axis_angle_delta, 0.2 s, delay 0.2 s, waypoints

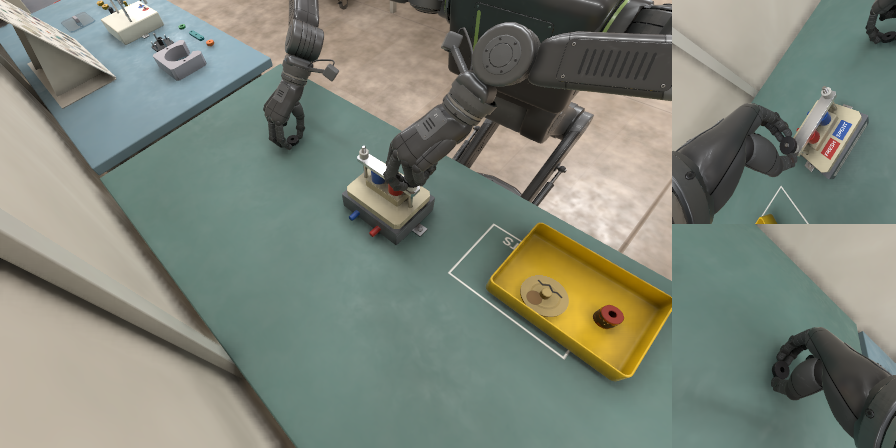R 471 -314 15, 0 0 -100, 100 0 0, 26, tips 15 26 125, 24 68 125, 7 67 125, -10 40 66, -22 39 59. L 471 56 143, 1 0 -100, -88 47 0, 26, tips 16 -26 125, 24 -67 125, 7 -67 126, -10 -43 56, -22 -42 51. Base. Camera 795 287 606, -31 -47 -83, -71 69 -13

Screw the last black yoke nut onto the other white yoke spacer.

right position: 0.0 0.0 0.0; rotation: 0.15 0.80 -0.58 0.4; gripper: 2.4; thumb: 0.0 0.0 -0.1; index: 0.0 -0.4 0.0; middle: -0.1 0.0 0.0; ring: 0.0 0.0 0.0; little: 0.1 0.1 -0.1
left position: 0.0 1.2 2.8; rotation: -0.98 -0.20 0.07 0.2; gripper: 3.4; thumb: -0.1 0.4 0.0; index: 0.0 -0.4 0.0; middle: 0.0 -0.5 0.0; ring: 0.0 0.2 0.4; little: 0.0 0.2 0.3
base: 0.0 0.0 0.0
